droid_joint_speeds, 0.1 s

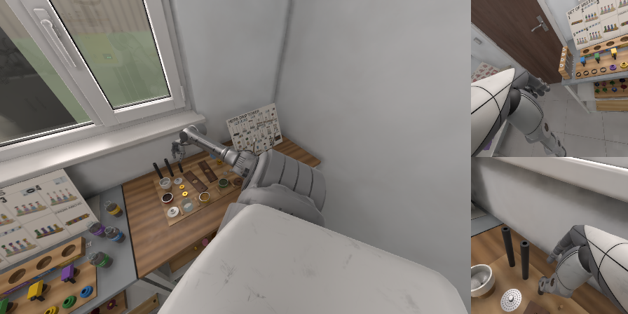R joints 18 43 3 76 58 -58 11, 663 -538 127, 9 40 -91, 98 -22 0, 18, tips 15 27 134, 16 75 135, 6 47 80, -11 43 71. L joints -3 56 29 134 61 -96 22, 451 510 372, 0 0 -100, -100 0 0, 104, tips 9 10 133, 25 -112 135, 6 -113 135, -11 -113 131. Torso joints 811. Base. Head -66 44. Camera 87 -75 774, 29 -66 -70, -91 -40 0

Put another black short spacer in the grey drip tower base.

[0.00, -0.04, -0.02, -0.11, 0.02, 0.08, -0.10, 0.83, 0.000, 0.000, 0.000, 0.000, 0.000, 0.000, 0.000, 0.000, 0.000, 0.000, 0.000, 0.000, 0.00, 0.00, 0.00, 0.00, 0.00, 0.00, 0.00, 0.00, 0.000, 0.000, 0.000, 0.000, 0.000, 0.000, 0.000, 0.000, 0.000, 0.000, 0.000, 0.000, 0.000, 0.000, 0.000, 0.00, 0.00, 0.00]
